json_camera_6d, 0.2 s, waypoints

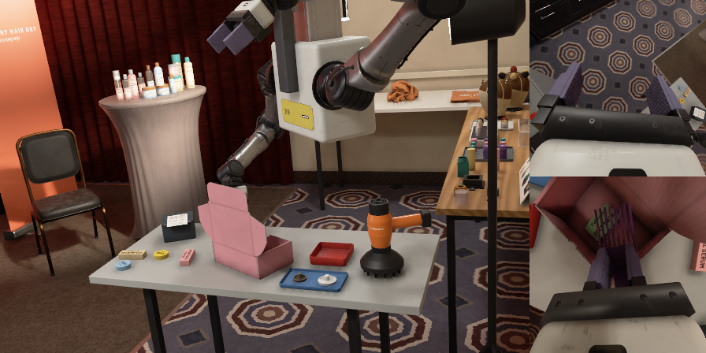R -95 138 2018, 15 89 -43, -99 13 -7, 23. L -82 -274 1223, -69 72 -13, -40 -22 89, 94. Base. Camera 830, -11 -95 -28
{"right": {"position": [-0.095, 0.138, 2.018], "rotation": [0.007, -0.432, -0.902, -0.988, 0.134, -0.072], "gripper": 0.023}, "left": {"position": [-0.082, -0.274, 1.223], "rotation": [-0.611, -0.662, -0.435, -0.395, -0.221, 0.892], "gripper": 0.094}, "base": [0.000, 0.000, 0.000]}

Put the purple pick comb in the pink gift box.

{"right": {"position": [-0.072, 0.153, 1.976], "rotation": [0.225, -0.472, -0.853, -0.910, 0.210, -0.356], "gripper": 0.022}, "left": {"position": [-0.082, -0.274, 1.222], "rotation": [-0.611, -0.662, -0.434, -0.394, -0.221, 0.892], "gripper": 0.094}, "base": [0.000, 0.000, 0.000]}
